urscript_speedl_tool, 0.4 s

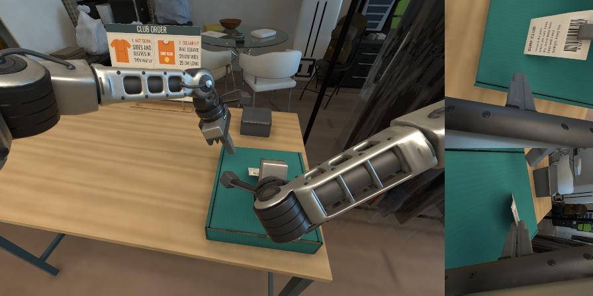R 106 375 313, 11 58 81, 8 -82 57, 0. L 24 374 411, 38 92 -1, -14 4 -99, 0. Base. Head 0 42. Camera 1308, 0 67 74, 100 0 0

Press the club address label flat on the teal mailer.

speedl(in_tool([0.000, -0.029, 0.001, 0.00, 0.00, 0.00]), a=5) # right
rq_move(253) # right
speedl(in_tool([0.078, 0.009, 0.069, -0.08, -0.01, -0.04]), a=5) # left
rq_move(255) # left
set_base([0.000, 0.000, 0.000])
set_head([0.00, 0.00])
